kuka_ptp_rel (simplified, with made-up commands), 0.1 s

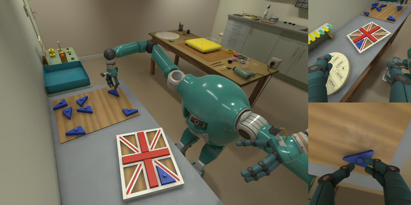R joints 100 126 -73 100 -69 86 -103, 376 -565 76, 0 0 -100, 22 -97 0, 23, tips 0 -20 146, 12 20 147, -12 20 147. L joints 10 82 85 131 -52 94 -98, 312 308 251, 51 -53 -68, -82 -54 -20, 126, tips 0 75 145, 12 -74 147, -12 -74 147. Torso joints 327. Base. Camera 746 347 709, -50 -60 -63, -80 60 5

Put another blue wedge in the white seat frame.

R: PTP_REL {A1 -0.61, A2 0.21, A3 -1.20, A4 0.78, A5 0.08, A6 -2.08, A7 -0.05}
R: GRIP(21.1)
R: SET_thumb({thumb_x 0.0, thumb_y 2.0, thumb_z 0.0})
R: SET_index({index_x 0.0, index_y -2.4, index_z 0.0})
R: SET_middle({middle_x 0.0, middle_y -2.5, middle_z 0.0})
